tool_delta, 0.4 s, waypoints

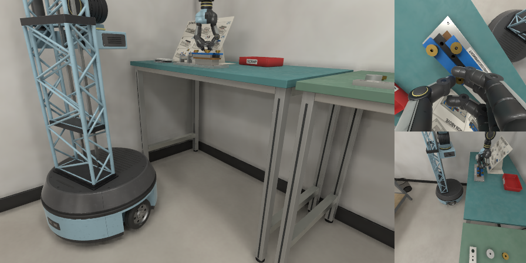R 46 0 1300, 0 100 0, -100 0 7, 16, tips 0 -21 175, 30 -9 161, 0 18 178, -30 -17 149. Base. Camera 951, 0 35 94, 100 -1 0

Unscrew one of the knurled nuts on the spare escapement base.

R500499501500500500523t500486500i500500500m500512500r500500500
